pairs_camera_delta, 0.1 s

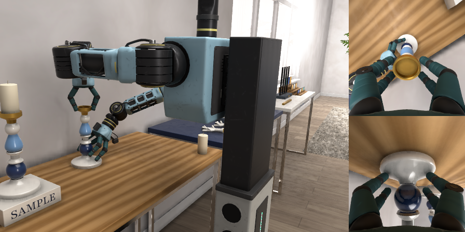R -358 154 1251, -51 79 -34, 72 17 -67, 74, tips 18 -44 131, 19 46 131, -19 43 131, -19 -43 131. L -358 -37 1196, -3 97 23, -95 5 -32, 50, tips 19 33 131, 19 -33 131, -19 -33 131, -19 33 131. Base. Camera 485, 3 -97 -23

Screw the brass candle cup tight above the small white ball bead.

R: position x=+0 y=+6 z=+1 rotation rx=+0.2 ry=-0.1 rz=+0.1 grip=-3 thumb thumb_x=+0 thumb_y=+1 thumb_z=+1 index index_x=+0 index_y=-3 index_z=+0 middle middle_x=+0 middle_y=+0 middle_z=+0 ring ring_x=+0 ring_y=+0 ring_z=+0 | L: position x=+0 y=+0 z=+1 rotation rx=+0.8 ry=-31.4 rz=-7.3 grip=+1 thumb thumb_x=-1 thumb_y=+1 thumb_z=+0 index index_x=+0 index_y=+1 index_z=+0 middle middle_x=+0 middle_y=+0 middle_z=+0 ring ring_x=+0 ring_y=+1 ring_z=+0 | base forward=+0 left=+0 turn_left=+0.0
